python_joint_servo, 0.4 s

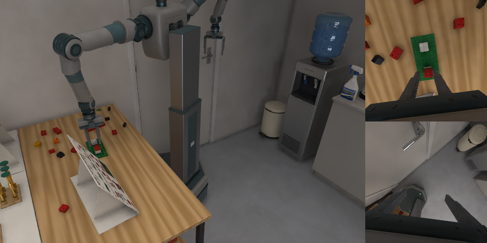R joints 36 145 -119 141 66 -18 73, -44 -537 326, 0 0 -100, -95 -31 0, 128. L joints 8 97 -90 114 -154 19 35, 117 604 79, 0 1 -100, -51 -86 -1, 43. Torso joints 932. Base. Camera -1020 1406 1030, 46 -71 -53, -84 -55 0
right.servo_j([0.623, 2.525, -2.075, 2.468, 1.149, -0.313, 1.275])
right.gripper.move(0.128)
left.servo_j([0.142, 1.689, -1.565, 1.985, -2.690, 0.335, 0.605])
left.gripper.move(0.043)
torso.move(0.932)
base.move(0.000, 0.000, 0.000)

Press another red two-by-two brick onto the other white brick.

right.servo_j([0.622, 2.525, -2.075, 2.468, 1.150, -0.311, 1.275])
left.servo_j([0.031, 1.673, -1.201, 1.926, -2.108, 0.466, -0.245])
left.gripper.move(0.052)
